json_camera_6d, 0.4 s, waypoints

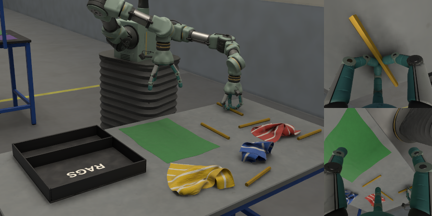R -1 -108 1662, -4 94 34, 59 -26 77, 142, tips 0 -82 147, 71 41 147, -71 41 147. L 350 8 1935, -4 94 34, -83 16 -53, 7, tips 0 19 132, 7 -4 133, -7 -4 133. Base. Camera 655, 4 -94 -34
{"right": {"position": [-0.001, -0.108, 1.662], "rotation": [-0.807, -0.232, 0.542, 0.589, -0.257, 0.766], "gripper": 0.142, "thumb": [0.000, -0.082, 0.147], "index": [0.071, 0.041, 0.147], "middle": [-0.071, 0.041, 0.147]}, "left": {"position": [0.350, 0.008, 1.935], "rotation": [0.550, 0.304, -0.778, -0.834, 0.156, -0.529], "gripper": 0.007, "thumb": [0.000, 0.019, 0.132], "index": [0.007, -0.004, 0.133], "middle": [-0.007, -0.004, 0.133]}, "base": [0.000, 0.000, 0.000]}

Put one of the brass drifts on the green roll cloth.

{"right": {"position": [-0.001, -0.108, 1.661], "rotation": [-0.807, -0.232, 0.542, 0.589, -0.256, 0.767], "gripper": 0.142, "thumb": [0.000, -0.082, 0.147], "index": [0.071, 0.041, 0.147], "middle": [-0.071, 0.041, 0.147]}, "left": {"position": [0.351, -0.007, 1.930], "rotation": [0.550, 0.304, -0.778, -0.834, 0.157, -0.529], "gripper": 0.000, "thumb": [0.000, 0.015, 0.130], "index": [0.002, -0.001, 0.129], "middle": [-0.003, -0.001, 0.129]}, "base": [0.000, 0.000, 0.000]}
